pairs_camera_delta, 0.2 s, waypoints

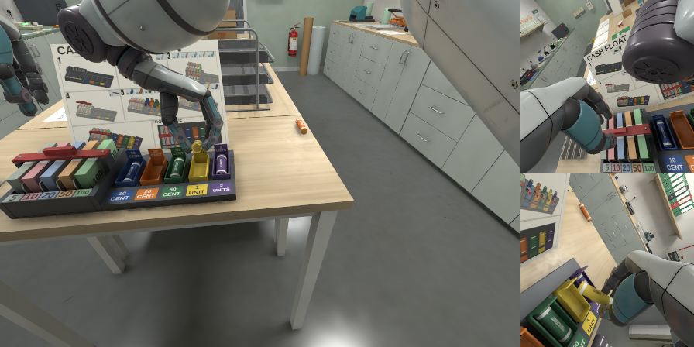R -138 -67 498, 16 95 27, 96 -22 20, 18, tips 22 38 153, 30 76 154, 6 76 154. L -403 -131 398, 0 78 62, 45 55 -70, 30, tips 21 -33 154, 30 -83 155, 6 -83 155. Base. Head -7 39. Camera 369, 0 -78 -62

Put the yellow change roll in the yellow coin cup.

R: position x=-11 y=+15 z=+7 rotation rx=-1.5 ry=+6.6 rz=+5.3 grip=-14 thumb thumb_x=+3 thumb_y=+22 thumb_z=-7 index index_x=-1 index_y=-14 index_z=-5 middle middle_x=+0 middle_y=-8 middle_z=-3 | L: position x=+1 y=+0 z=+1 rotation rx=+0.0 ry=-0.2 rz=-0.1 grip=+1 thumb thumb_x=+0 thumb_y=+1 thumb_z=-1 middle middle_x=+0 middle_y=+0 middle_z=+0 | base forward=+0 left=+0 turn_left=+0.0 | head pan=-0.4 tilt=+0.0
